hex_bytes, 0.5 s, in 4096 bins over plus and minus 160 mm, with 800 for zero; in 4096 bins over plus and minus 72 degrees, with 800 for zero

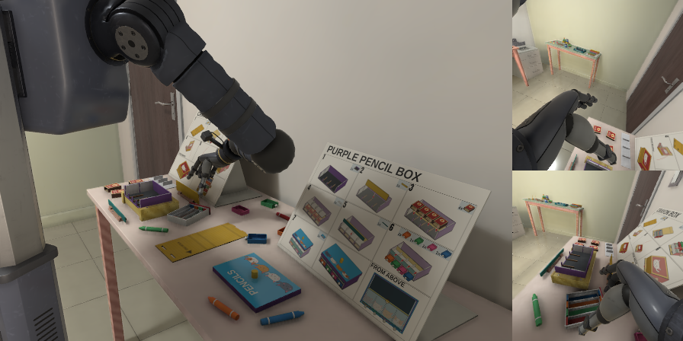R -195 387 1114, -48 87 -11, -45 -14 88, 72, tips 15 -12 123, 15 106 124, 6 44 74, -10 40 66, -21 39 60. L -476 108 1221, 24 67 70, 94 0 -33, 96, tips 15 12 123, 21 -106 124, 4 -106 125, -13 -107 122, -28 -104 102. Base. Camera 506, 0 29 96, 100 0 0

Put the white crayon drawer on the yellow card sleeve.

8098A79599AD6F959B413800800800800800800800800800800800800800800800800800800800800800000800800800800800800800800800800800800800800800800800800
